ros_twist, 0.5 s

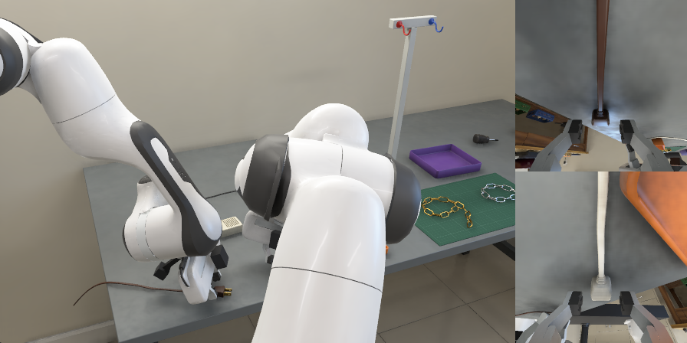R 625 -33 28, -31 -4 -95, 12 -99 0, 43. L 482 50 28, 18 -32 -93, 88 48 0, 43. Camera -153 -465 753, 74 47 -48, 54 -84 1

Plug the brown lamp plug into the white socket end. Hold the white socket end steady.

right_twist: {linear: {x: -0.004, y: -0.002, z: -0.023}, angular: {x: 0.00, y: 0.00, z: 0.00}}
right_gripper: {position: 0.043}
left_twist: {linear: {x: 0.003, y: -0.005, z: -0.023}, angular: {x: 0.00, y: 0.00, z: 0.00}}
left_gripper: {position: 0.043}
